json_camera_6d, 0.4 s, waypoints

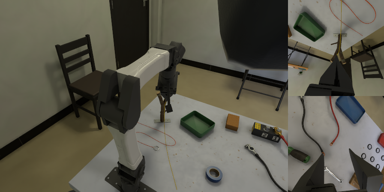R 607 267 512, 23 46 86, 90 -43 -1, 75. L 96 14 788, 11 43 90, -98 -10 17, 0. Camera 658, -1 -82 -57
{"right": {"position": [0.607, 0.267, 0.512], "rotation": [-0.364, -0.775, 0.517, 0.901, -0.433, -0.014], "gripper": 0.075}, "left": {"position": [0.096, 0.014, 0.788], "rotation": [-0.158, 0.899, -0.408, -0.981, -0.097, 0.166], "gripper": 0.000}}

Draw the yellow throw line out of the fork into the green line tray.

{"right": {"position": [0.607, 0.267, 0.512], "rotation": [-0.364, -0.775, 0.516, 0.901, -0.433, -0.014], "gripper": 0.075}, "left": {"position": [0.096, -0.064, 0.759], "rotation": [-0.199, 0.948, -0.249, -0.964, -0.143, 0.225], "gripper": 0.000}}
